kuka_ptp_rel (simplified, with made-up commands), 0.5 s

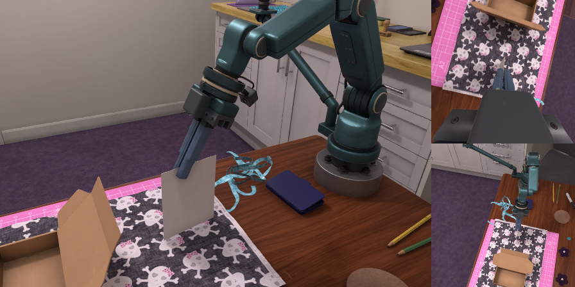R joints -10 26 85 -7 43 3, 417 13 898, 45 0 -89, 17 -98 9, 2. Camera 595 476 1220, -40 -78 -48, -89 45 2

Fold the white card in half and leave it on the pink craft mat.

PTP_REL {A1 -8.64, A2 2.38, A3 14.68, A4 -40.11, A5 -5.31, A6 35.99}
GRIP(0.0)
